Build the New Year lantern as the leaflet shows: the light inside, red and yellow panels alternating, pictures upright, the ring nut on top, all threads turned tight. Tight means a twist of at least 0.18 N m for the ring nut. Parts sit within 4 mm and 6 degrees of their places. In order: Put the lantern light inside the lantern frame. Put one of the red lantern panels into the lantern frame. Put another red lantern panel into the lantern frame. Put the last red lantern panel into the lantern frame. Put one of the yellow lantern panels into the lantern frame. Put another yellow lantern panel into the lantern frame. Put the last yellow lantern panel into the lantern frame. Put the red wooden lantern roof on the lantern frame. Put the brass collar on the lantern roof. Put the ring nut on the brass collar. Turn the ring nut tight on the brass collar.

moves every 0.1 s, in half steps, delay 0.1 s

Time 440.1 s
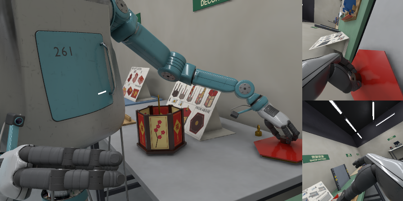C510 R488525313598513513517457411096t515488623i521606624m504606625e371527356 L616576455547585521459500591025t516476624i521437625m504435625e522509489

Lt500491498i499505498m500504498
Lt500489497i499506498
Lm500505498
Lt500487497i500508498m500506498
L500490498
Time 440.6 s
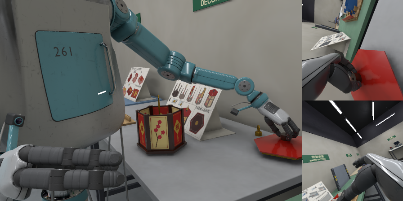C510 R488525313598513513517457411096t515488623i521606624m504606625e371527356 L616575455547585521459500591025t516476624i521437625m504435625e522509490

L500474496
L502456484
L501442466
L501444456
L501458458
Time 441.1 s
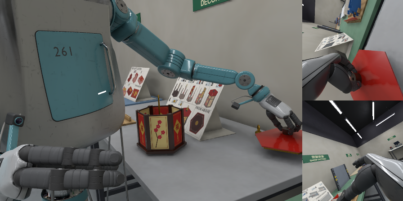C510 R488525313598513513517457411096t515488623i521606624m504606625e371526356 L616565450548585521459500591024t515476624i522438625m504435625e523507492

L501476470
hold
hold
L498500500
hold
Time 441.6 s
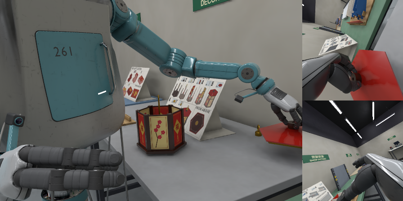C510 R488525313598513513517457411096t515488623i521606624m504606625e371527356 L617561445547585521459500591024t515476624i522438625m504435625e524506491

B499500501
B493496511
B483489528
L496496500 B474483544
L492494500500500498500 B470480551
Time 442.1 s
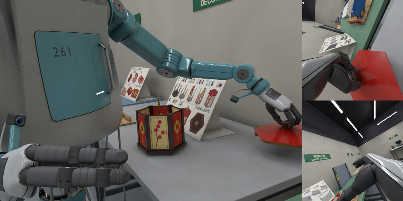C510 R488526316597513519522458412096t515488623i521606624m504606625e368527351 L609562455546586524454500589024t515476624i522438625m504435625e510506497

B471481548
L502500498 B479486536
B491494517
hold
hold
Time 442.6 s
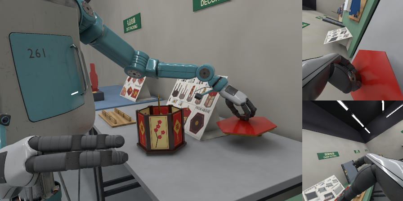C510 R485525323594512531533457416096t515488623i521606624m504606625e363527344 L587560476543585529443501582024t515476624i522438625m504435625e488507504

hold
hold
hold
hold
hold
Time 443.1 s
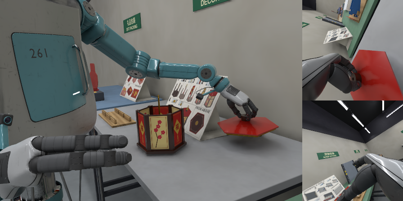C510 R486525323594513531533457416096t515488623i521606624m504606625e364527344 L589561476543585529443501582024t515476624i522438625m504435625e489507504

hold
hold
hold
hold
hold
L496482494
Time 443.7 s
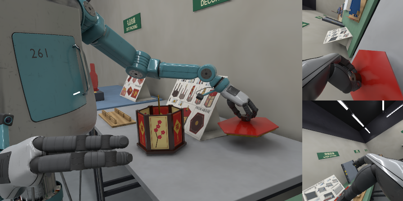C510 R486525323594513531533457416096t515488623i521606624m504606625e364527344 L589561476543585529443501582024t515476624i522438625m504435625e489507504

L492462486500498500500
L482440474500494498500
L467426467498490498500
L451418467498490498500
L437420473498492500500
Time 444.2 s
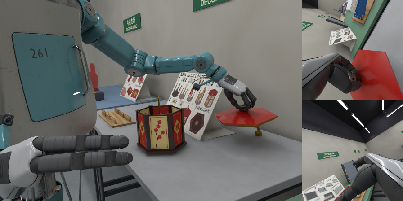C510 R486525323594513531533457416096t515488623i521606624m504606625e364527344 L582546469543585531439502579024t515476624i522438625m504435625e486504509

L424428481498498500500
L416436492498502500500
L410444502498506500500
L406450508500510502500e445438563
L406460510500516502500e435456551
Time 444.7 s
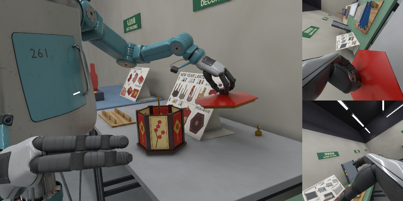C510 R486525323594513531533457416096t515488623i521606624m504606625e364526344 L563531468544585529440504580024t515476624i522438625m504435625e477496521

L410466514500520502500e423496531
L408472522500524504500e408524518
L405474532502528504500e398526510
L401478538502530504500
L399480540502532504500
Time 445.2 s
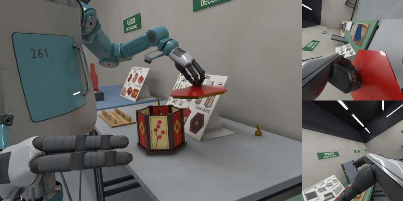C510 R486525323594513531533457416096t515488623i521606624m504606625e364527344 L539522473547586520457503590024t515476624i522438625m504435625e456495529

L401486542504534504500
L403490544504536504500
L409496546502536504500
L413502546502534504500e423522467
L431512537502526504500e443530463
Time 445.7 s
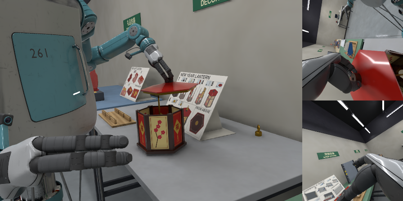C510 R486525323594513531533457416096t515488623i521606624m504606625e364526344 L514520483549587507487500599024t515476624i522438625m504435625e429498526

L454520525500516502500t502487497i498507498m501506498
L478518512500508502500
L490510506
L498502502
hold
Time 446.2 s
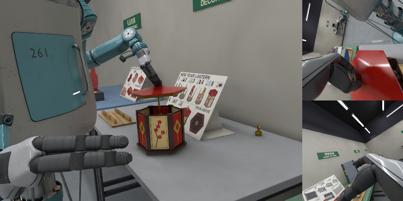C510 R486525323594513531533457416096t515488623i521606624m504606625e364526344 L505523488549587502497499600024t517476624i520438625m504436625e419502520

hold
Lt499487497i500507498
hold
hold
L500504500500504502500
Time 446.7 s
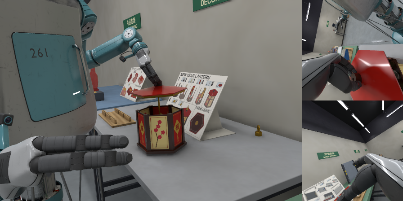C510 R486525323594513531533457416096t515488623i521606624m504606625e364526344 L505523488548587502497499600024t516476624i520438625m504436625e419502521

L498508500502508504500
L498510500502510504500
L500510500502508504500
L500506500502506502500
L500504502
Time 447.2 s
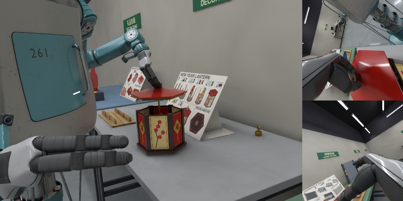C510 R486525323594513531533457416096t515488623i521606624m504606625e364526344 L505525488546589501504497600024t516476624i521438625m504436625e421501522

L500504500500500500500
L500504500
L500504500
L500506500
L500508500
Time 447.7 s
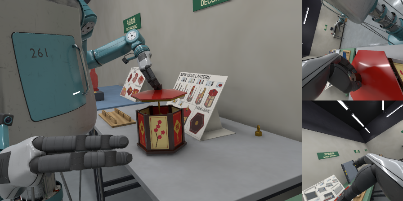C510 R486525323594513531533457416096t515488623i521606624m504606625e364526344 L505527488546589501504497600024t516476624i521438625m504436625e421501522

L498510500
hold
hold
hold
hold
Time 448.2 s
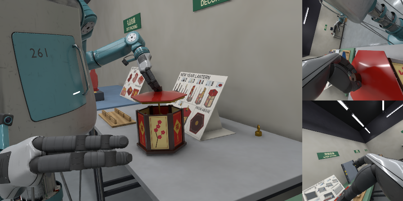C510 R486525323594513531533457416096t515488623i521606624m504606625e364526344 L505528488546589501504497600024t516476624i521438625m504436625e420502521

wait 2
L500512500
L500526500498498500500
L500534500
L500536500
L500532500500498500500
